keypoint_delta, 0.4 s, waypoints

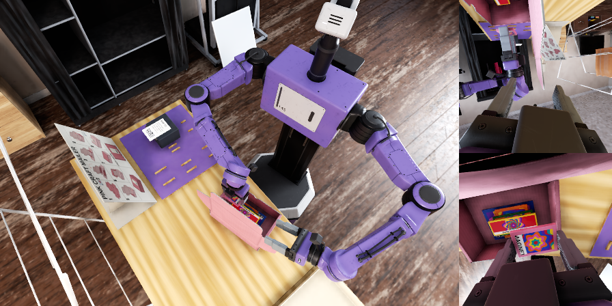R 40 1065 415, 1 100 1, -80 0 60, 74. L 160 913 232, -82 25 52, -58 -30 -76, 67. Base. Camera 2000, 2 87 50, 100 -2 0

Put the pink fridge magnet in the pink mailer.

R543563464494499503507500493 L500500501500499499500499499 B500500500
